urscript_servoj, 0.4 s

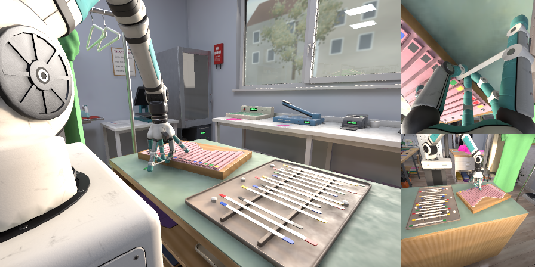R joints -48 42 93 -3 42 -57, 463 436 40, 6 2 -100, -28 96 0, 12, tips 0 -15 147, 104 -34 137, 8 11 147, -8 11 147, -104 -34 137. Torso joints 706. Base. Camera 100 -234 299, 62 75 -21, 77 -64 -2
servoj([-0.8360, 0.7294, 1.6242, -0.0454, 0.7373, -0.9866])
rq_move(235)
set_thumb([0.000, -0.015, 0.147])
set_index([0.104, -0.034, 0.137])
set_middle([0.008, 0.011, 0.147])
set_ring([-0.008, 0.011, 0.147])
set_little([-0.104, -0.034, 0.137])
set_torso([0.706])
set_base([0.000, 0.000, 0.0000])

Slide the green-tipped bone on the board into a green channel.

servoj([-0.8401, 0.7120, 1.6439, -0.0459, 0.7349, -0.9820])
rq_move(228)
set_thumb([0.000, -0.017, 0.147])
set_index([0.111, -0.036, 0.131])
set_middle([0.009, 0.013, 0.147])
set_ring([-0.010, 0.013, 0.147])
set_little([-0.111, -0.036, 0.131])
set_base([0.000, 0.000, -0.0004])
